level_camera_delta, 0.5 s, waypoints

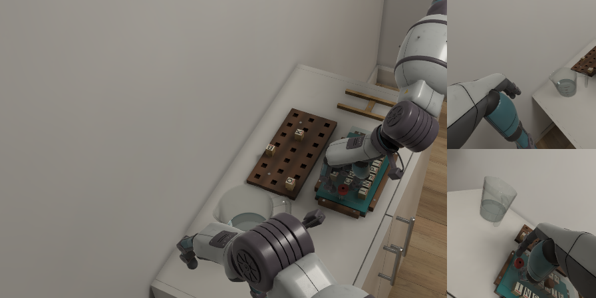R 168 1172 885, -2 100 1, -92 -2 40, 10, tips 10 37 154, 35 79 155, 9 55 87. L -77 936 527, -1 100 -1, 76 0 -65, 119, tips 22 14 152, 30 -130 154, 6 -130 154. Camera 1242, -7 75 65, 100 9 0

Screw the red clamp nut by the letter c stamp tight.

R500500500500500500490t505515499i500484497m500500500 L500500500
